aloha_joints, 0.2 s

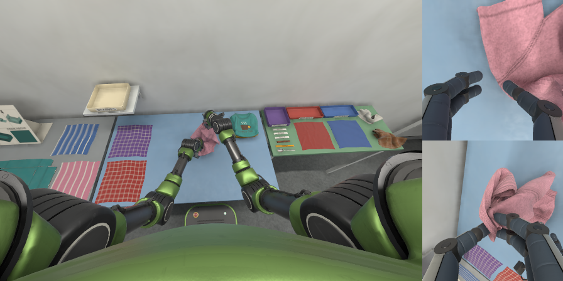R joints -19 10 87 16 -32 165, 646 4 1002, 39 23 -89, -80 -40 -45, 0, tips 0 -7 142, 12 9 145, -12 8 145. L joints -18 5 73 10 -41 164, 519 65 826, -2 1 -100, 88 -48 -3, 30, tips 0 24 145, 12 -23 147, -12 -23 146. Torso joints 786. Base. Camera 99 -3 1774, 48 -2 -88, -4 -100 0
[-0.317, 0.092, 1.276, 0.177, -0.710, 2.862, 0.24, 0.000, 0.024, 0.145, 0.012, -0.023, 0.147, -0.012, -0.023, 0.146, -0.333, 0.169, 1.527, 0.272, -0.550, 2.878, 0.00, 0.000, -0.007, 0.142, 0.012, 0.009, 0.145, -0.012, 0.008, 0.145, 0.786, 0.000, 0.000, 0.000]

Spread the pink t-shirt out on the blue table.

[-0.329, 0.162, 1.102, 0.186, -0.605, 2.852, 0.23, 0.000, 0.024, 0.145, 0.012, -0.024, 0.146, -0.012, -0.024, 0.146, -0.333, 0.169, 1.528, 0.273, -0.550, 2.878, 0.00, 0.000, 0.007, 0.135, 0.012, -0.003, 0.140, -0.012, -0.004, 0.140, 0.786, 0.000, 0.000, 0.000]
